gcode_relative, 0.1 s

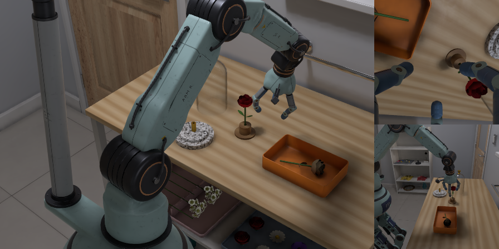R 551 24 166, 7 23 -97, 9 97 23, 72, tips 0 -44 147, 38 22 146, -38 22 147. Base. Camera -596 -704 1134, 58 55 -61, 66 -75 -5

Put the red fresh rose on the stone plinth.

G91 G1 X1.5 Y13.8 Z2.9 A-2.0 B-0.9 C3.6 S72.2
